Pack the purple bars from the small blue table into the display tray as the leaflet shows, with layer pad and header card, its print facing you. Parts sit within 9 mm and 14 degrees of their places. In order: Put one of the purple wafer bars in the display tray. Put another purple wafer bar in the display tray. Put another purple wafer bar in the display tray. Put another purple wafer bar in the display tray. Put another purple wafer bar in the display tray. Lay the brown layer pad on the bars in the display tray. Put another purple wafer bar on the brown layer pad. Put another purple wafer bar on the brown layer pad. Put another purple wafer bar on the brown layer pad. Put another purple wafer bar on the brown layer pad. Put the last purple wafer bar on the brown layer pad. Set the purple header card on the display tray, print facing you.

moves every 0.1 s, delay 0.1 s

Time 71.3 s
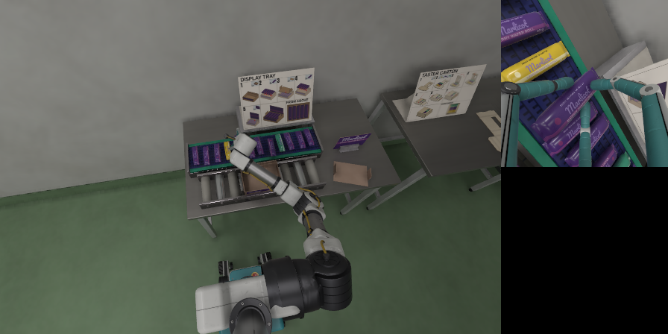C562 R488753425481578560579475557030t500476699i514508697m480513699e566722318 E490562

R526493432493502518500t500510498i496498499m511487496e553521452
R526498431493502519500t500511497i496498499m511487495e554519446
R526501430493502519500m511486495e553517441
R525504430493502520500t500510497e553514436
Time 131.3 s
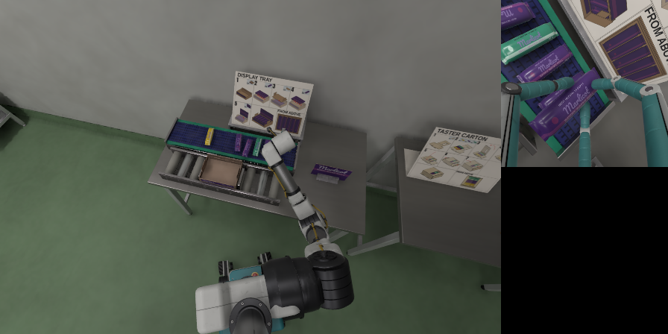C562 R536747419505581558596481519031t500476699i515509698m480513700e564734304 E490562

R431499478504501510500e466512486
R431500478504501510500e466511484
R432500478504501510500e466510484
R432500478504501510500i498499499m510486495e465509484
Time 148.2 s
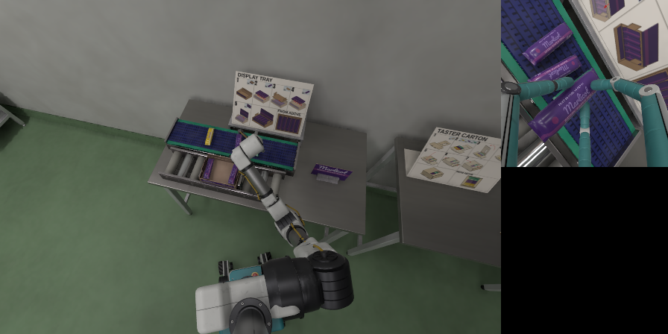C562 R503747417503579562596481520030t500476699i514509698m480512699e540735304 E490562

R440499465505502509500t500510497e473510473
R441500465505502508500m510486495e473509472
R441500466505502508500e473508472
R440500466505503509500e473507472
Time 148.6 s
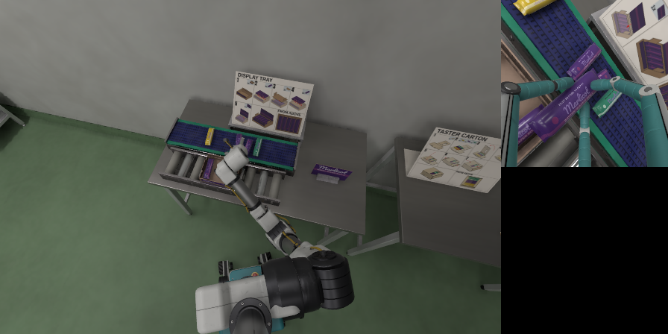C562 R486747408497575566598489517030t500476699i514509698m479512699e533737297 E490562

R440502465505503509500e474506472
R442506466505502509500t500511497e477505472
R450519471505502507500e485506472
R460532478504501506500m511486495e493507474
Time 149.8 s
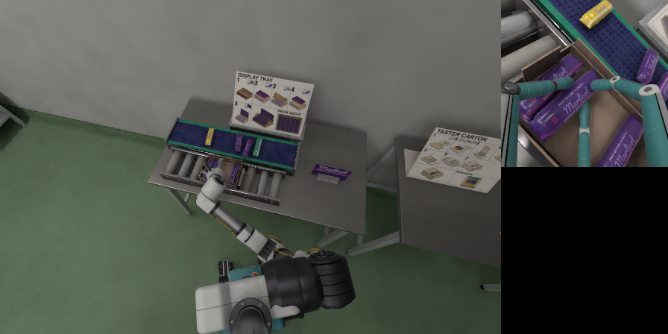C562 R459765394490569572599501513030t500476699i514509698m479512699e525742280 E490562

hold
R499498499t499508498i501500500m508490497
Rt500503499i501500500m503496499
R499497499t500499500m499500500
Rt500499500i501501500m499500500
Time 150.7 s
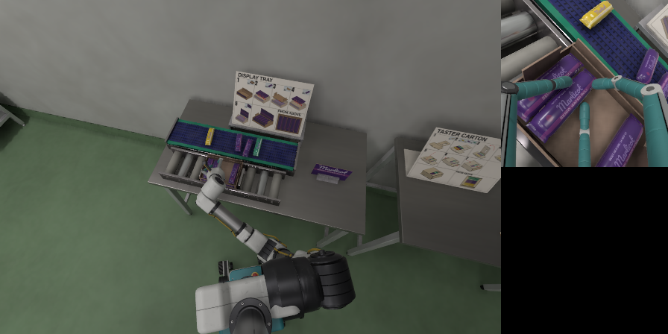C562 R459764394490569572599501513036t500473699i516510698m477513700e525742280 E490562

Ri506503501
R500497499i506503501m499501500
R501487499500500498500
R504475500499500496500t500499501
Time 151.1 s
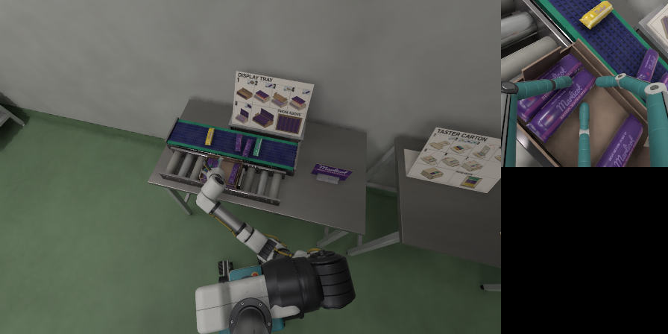C562 R459764394490569572599501513041t500473699i523513699m476514700e525742280 E490562

R510462504498499493500i501501501
R518457511496499491500i501501501e492488528
R529465524494499489500
R538478535493500488500i501500500
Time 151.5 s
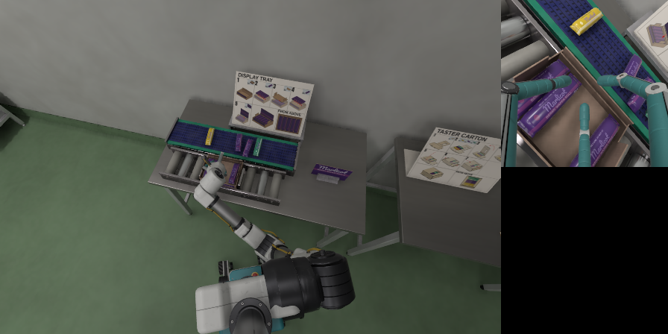C562 R464752397495572569599493514043t500472700i524514700m476514700e523739287 E490562

R543491543492500487500
R545498547491500487500e508480546
R546502548491501488500e510478546
R546505548492501488500e512477544
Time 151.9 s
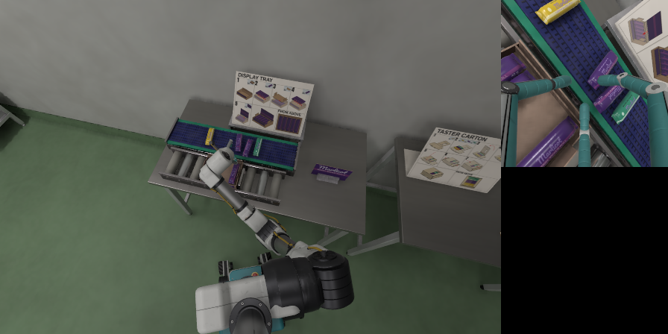C562 R480751411506578562597480515043t500472700i525514700m476514700e524733301 E490562

R546511547493501490500e514479538
R543516544494501492500e515481533
R538523538496500495500
R531524530
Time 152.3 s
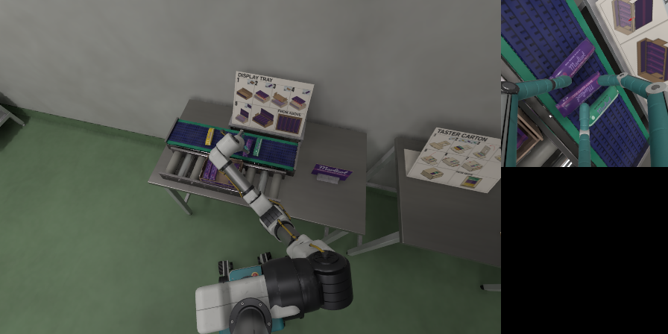C562 R494756426515582556595472516043t500472700i525514700m476514700e528726312 E490562

R520519518500500499500
hold
hold
hold
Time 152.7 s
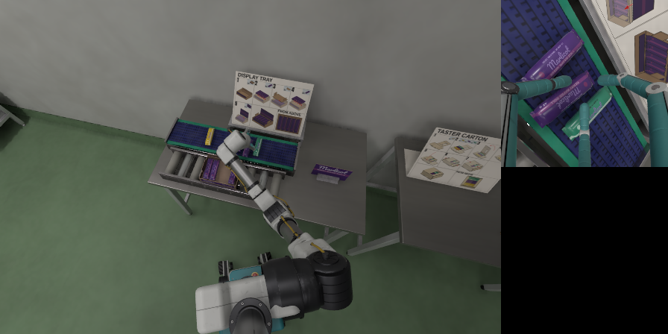C562 R499761430516582556594471516043t500472700i525514700m476514700e531726314 E490562

hold
R501510500
R502521502
R503527502
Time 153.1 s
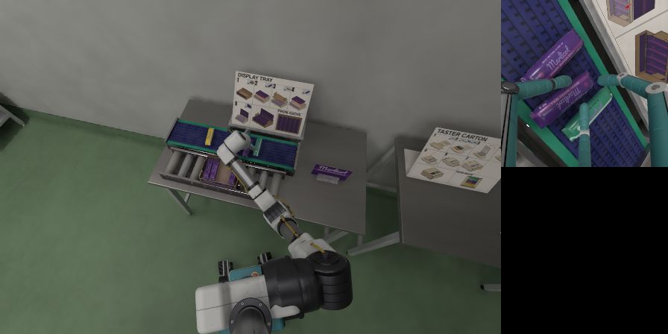C562 R500764431516582556594471516043t500472700i525514700m476514700e531726313 E490562

R503524502500501500500
R502515501
hold
hold
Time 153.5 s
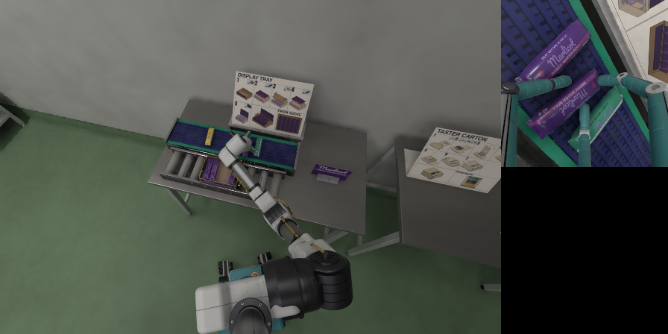C562 R501770432516582555595471515043t500472700i525514700m476514700e531727313 E490562

hold
Rt500503500i497498500m502498500
Rt500505500i495497500m504497500
Rt500505500m504497500
Rt500501500i499499500m501499500
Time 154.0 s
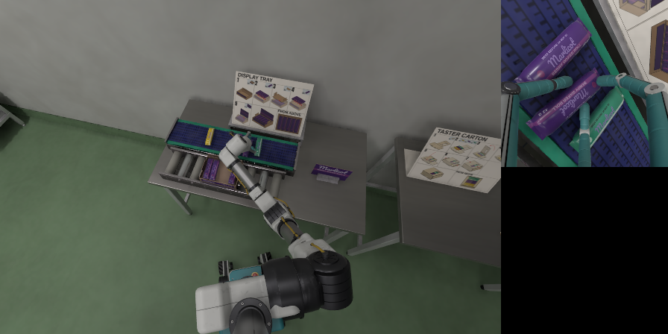C562 R501771432516582555595471515037t500475700i521512700m478513700e531727313 E490562

Rt500505498i494497498m506496498
Rt500509497i489494496m511492496
Rt500512496i487493495m514491495
Rt500507498i494496498m509492497
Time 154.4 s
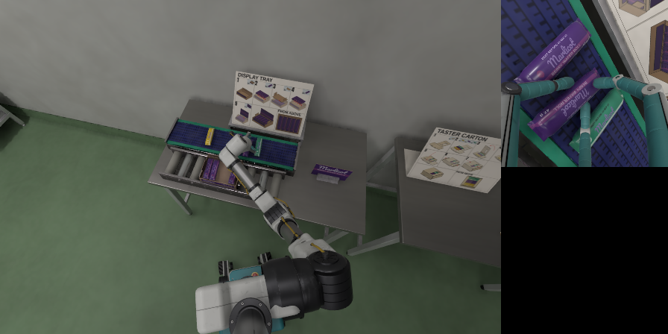C562 R501770432516581556595471515032t500477699i517510698m480514699e531727313 E490562

R499498498t500508498i495497499m510490496
R499489499t500509498i494497499m511489496
R499477499t500510497i493496498m513487495
R499459499t500506498i498500500m508489496e499492510
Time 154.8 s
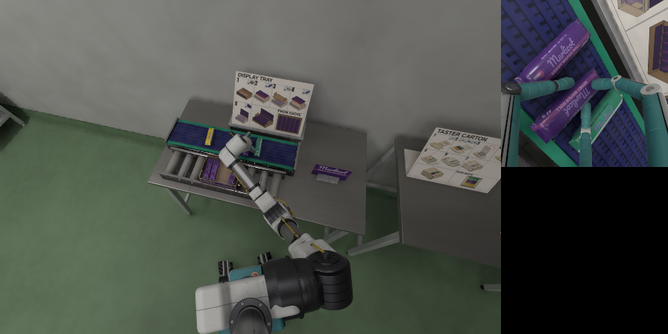C562 R501768431516582556595471515029t500477699i513508697m480514699e531727313 E490562

R497447496500500499500t500507498i502502501e498490511
R490444485501500497500i503502502m508488497
R480449472502499494500i501501501
R469464458503499491500
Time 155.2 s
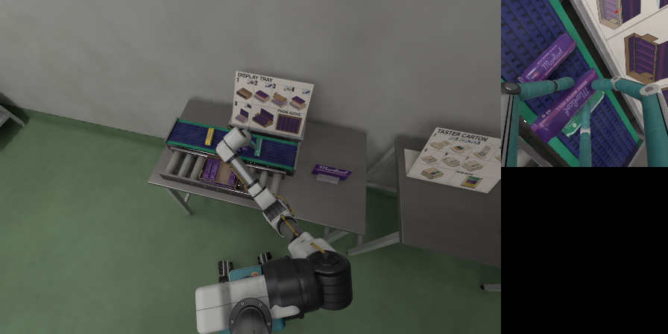C562 R498752428518581556594469515031t500476699i516510698m479513699e529725314 E490562

R461480448504498489500t500509498i498498499m509488496
R458493442504499488500t500510497i496497498m511487495e482512475
R457499440504499488500t500511497m512486494
R457501440504499488500i497498499m512486495
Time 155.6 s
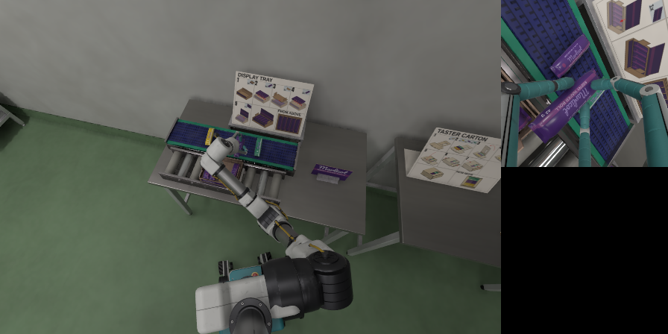C562 R487747412526575560589457515030t500477699i514508697m479513699e524729307 E490562

R457504441504498488500i499499500m511486495
R462515446504498489500
R469527454503499490500e489510476
R481536469e497509481
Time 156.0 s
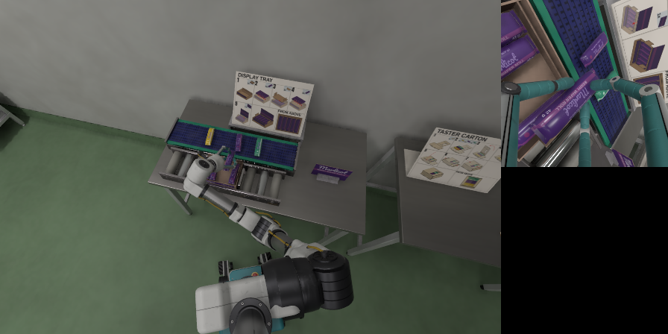C562 R475751394534569564582445515029t500477699i514508697m479513699e518732298 E490562

R490537483i500500501
R497532493
R500524497
R500514498500499500500
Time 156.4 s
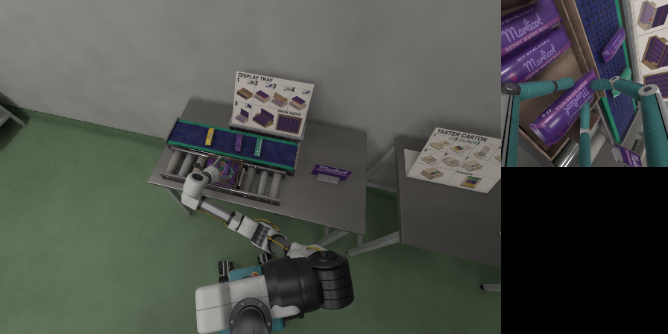C562 R473762390536567565581443514030t500477699i514508698m479513699e519734294 E490562

hold
hold
hold
hold
hold
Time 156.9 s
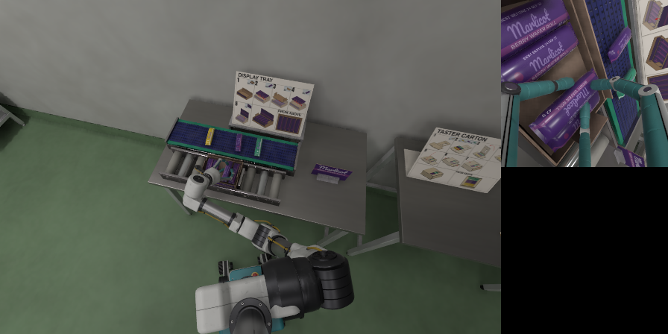C562 R473763390536567565581443515030t500477699i514508698m479513699e519735294 E490562

Rt499507498i501500500m508490497
R500498499t500502499i501500500m502497499
Rt500499500m499500500
Rt500499500i501501500m499501500
R499498499t500499500i502501500m498501500
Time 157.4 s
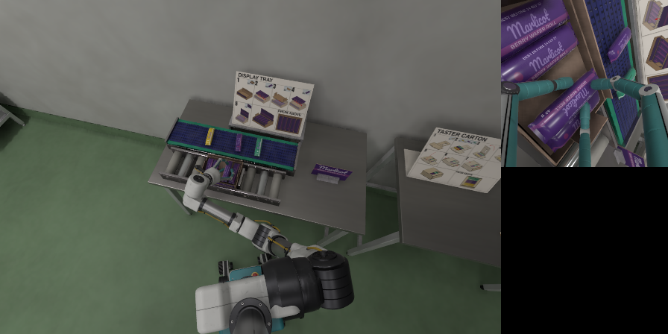C562 R473763390536567565581443515033t500474699i515508698m478514699e519735294 E490562

Rt500499500i502501500
Ri501501500
Ri505503500
R499494499t500499500i507504501m499500500
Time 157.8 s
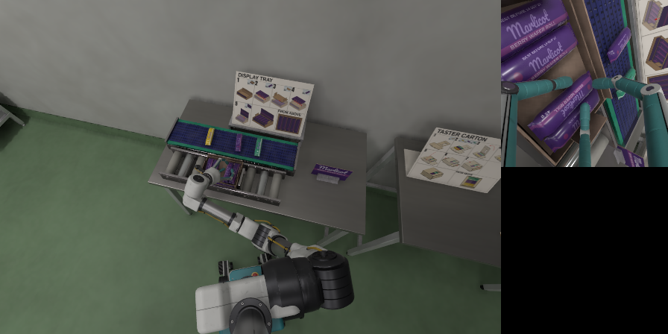C562 R473763390536567565581443515037t500474699i518510698m477514699e519735294 E490562

R498484499501500501500i506504501
R497472504501499503500t500499501
R499461511501497506500t500499501e501494513
R504462524500495508500i501500500e506493519
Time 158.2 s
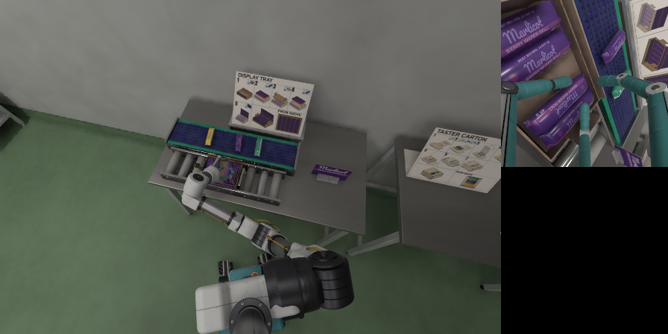C562 R472756392533568566582445515043t500472700i523514699m476514699e519734295 E490562

R511472540499494509500e513492524
R516486552499493510500e518492527
R520496559499493510500
R521501561498492510500
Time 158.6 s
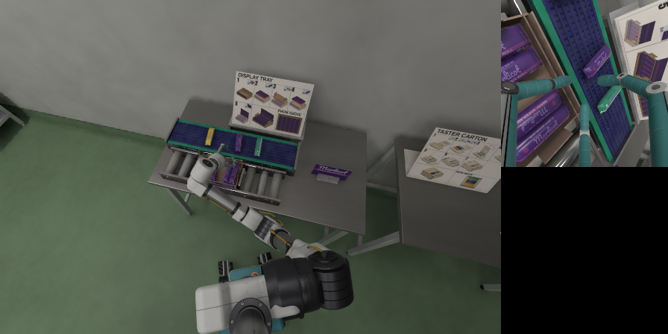C562 R476750407521572567586454522043t500472700i524514699m476514699e524731303 E490562

R522503561498492510500
R521507560498492509500
R520513558499494508500e519485527
R518520553500495506500
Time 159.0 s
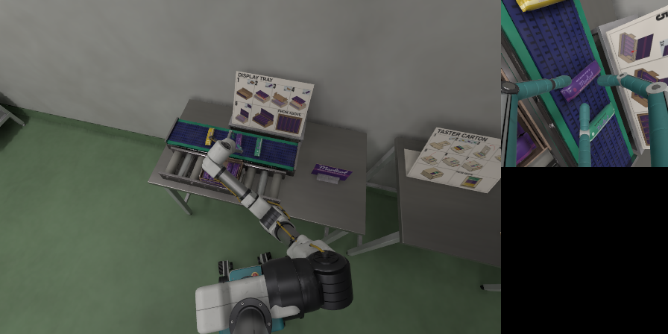C562 R482753427508575566588464530043t500472700i524514699m476514699e529727311 E490562

R515525545
R511523532
R506514518
hold
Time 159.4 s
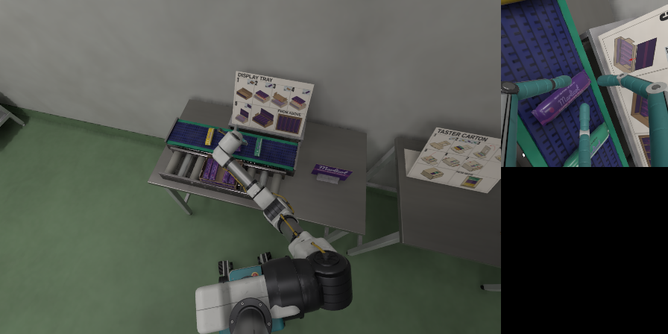C562 R486760439504575566588466532043t500472700i524514699m476514699e531723316 E490562

hold
hold
hold
R500511500
R501521502500501500500
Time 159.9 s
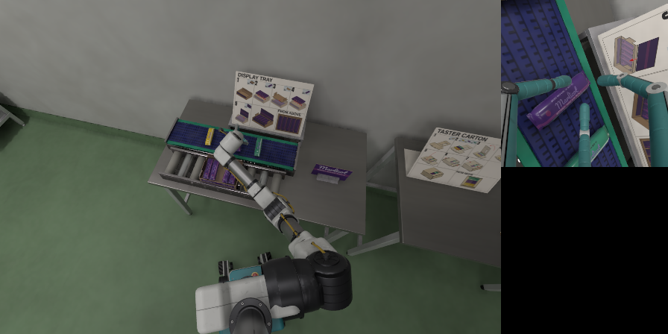C562 R486761440504575566588467532043t500472700i524514699m476514699e531723317 E490562

R501528503
R501524503
R501515501
hold
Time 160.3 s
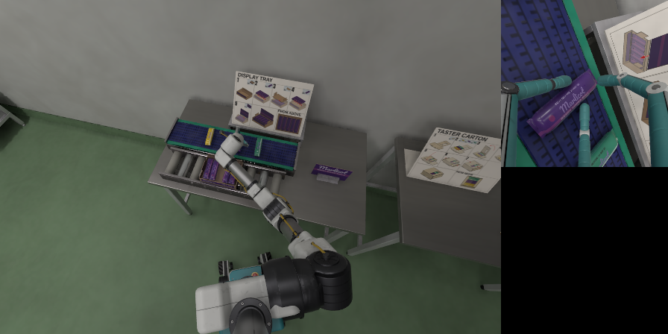C562 R486769441505575566589467532043t500472700i524514699m476514699e531724316 E490562

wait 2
R499499499
hold
Rt500505500i496498501m503498501
hold
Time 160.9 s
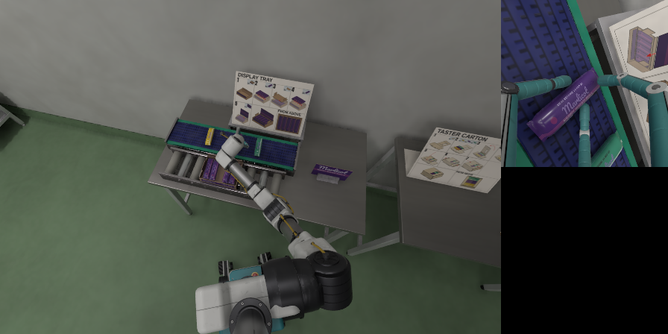C562 R487770441505575566589467532043t500472700i524514699m476514699e531724316 E490562

Rt500506500i496498500m504497500
Rt500502499i497499499
Rt500506498i493496497m509494497
Rt500510497i488493496m514491495
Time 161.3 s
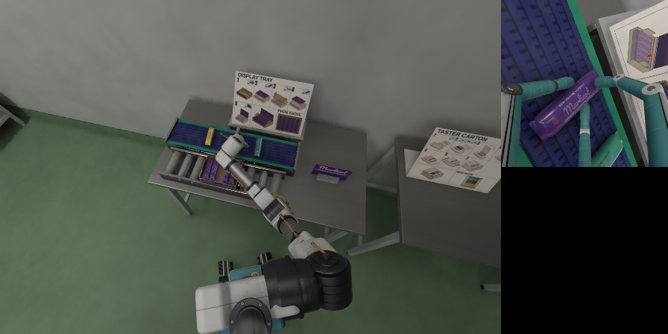C562 R487770441505575566589467532035t500476700i519511699m478514700e531724316 E490562

Rt500511497i489493496m514490495
Rt500511497i493496498m513489495
R500494498t500509497i496498499m510490496
R500484498t500507498i499500500m508490497
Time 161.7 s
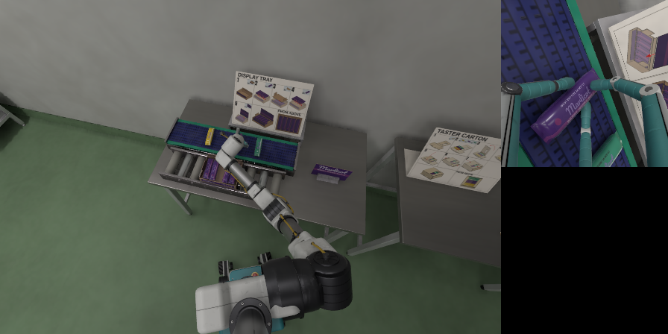C562 R486770441505575566589467532029t500477699i514508697m480514699e531724316 E490562

R499468498e502494507
R499451498m508489497e501491510
R494443490501501500500e499494506
R488444475503503500500m508488496e496502496
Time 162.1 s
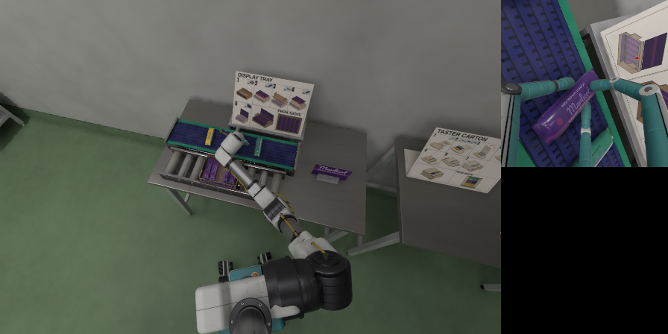C562 R487760441505575566589467532029t500477699i513508697m480514699e531723318 E490562

R481458458506504499500
R475474444509506498500t500508498i498500500m509487496
R471489436510507498500t500510498i497499500m510487496
R470496433511508498500t500511497i496498499m512486495e489526459
